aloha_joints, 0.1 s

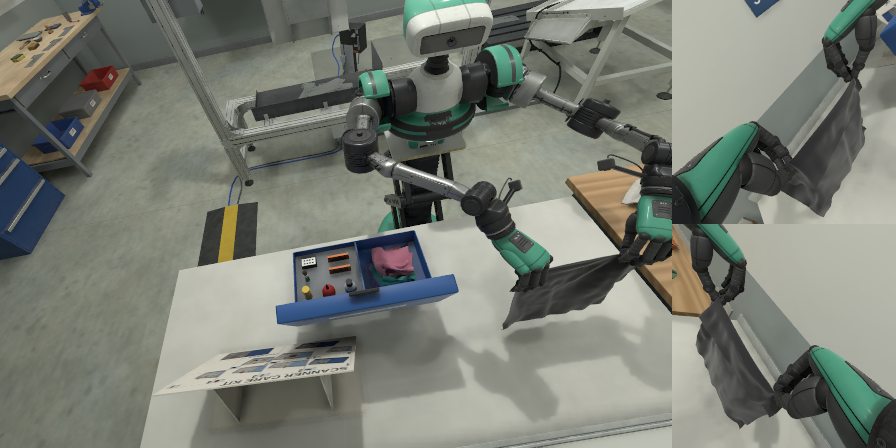R joints 104 20 -92 63 -96 43 -164, 696 4 1114, 23 14 -96, 81 52 27, 0, tips 14 38 124, 21 50 125, 4 49 126, -13 47 121, -27 49 109. L joints 78 42 -49 74 72 -61 -5, 685 225 1115, 24 -13 -96, -86 44 -27, 0, tips 16 -40 123, 21 -54 125, 4 -55 125, -12 -51 121, -28 -52 109. Torso joints 281. Base. Camera 974 -364 1781, -62 -4 -78, 12 98 -14
[1.365, 0.732, -0.855, 1.285, 1.262, -1.069, -0.082, 0.00, 0.016, -0.040, 0.123, 0.021, -0.054, 0.125, 0.004, -0.055, 0.125, -0.012, -0.051, 0.121, -0.028, -0.052, 0.109, 1.811, 0.347, -1.602, 1.103, -1.682, 0.759, -2.862, 0.00, 0.014, 0.038, 0.124, 0.021, 0.050, 0.125, 0.004, 0.049, 0.126, -0.013, 0.047, 0.121, -0.027, 0.049, 0.109, 0.281, 0.000, 0.000, 0.000]

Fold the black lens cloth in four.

[1.314, 0.764, -0.856, 1.343, 1.251, -1.045, -0.060, 0.00, 0.017, -0.049, 0.119, 0.020, -0.048, 0.123, 0.005, -0.052, 0.124, -0.012, -0.050, 0.121, -0.028, -0.052, 0.109, 1.795, 0.373, -1.627, 1.163, -1.721, 0.742, -2.810, 0.00, 0.016, 0.052, 0.119, 0.020, 0.039, 0.121, 0.004, 0.044, 0.123, -0.013, 0.047, 0.121, -0.027, 0.049, 0.109, 0.281, 0.000, 0.000, 0.000]
